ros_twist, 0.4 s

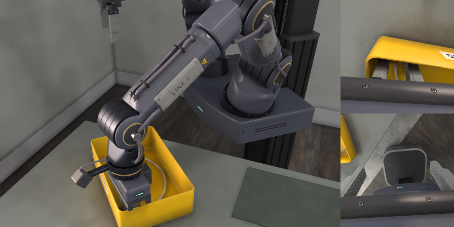R 440 43 268, 0 0 -100, 0 -100 0, 110. L 503 443 17, 0 0 -100, 15 -99 0, 24. Camera 600 947 581, -29 -79 -53, -94 34 0

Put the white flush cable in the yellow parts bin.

right_twist: {linear: {x: 0.000, y: 0.000, z: 0.000}, angular: {x: 0.00, y: 0.00, z: 0.00}}
right_gripper: {position: 0.110}
left_twist: {linear: {x: 0.001, y: 0.000, z: 0.085}, angular: {x: 0.00, y: 0.00, z: 0.00}}
left_gripper: {position: 0.024}
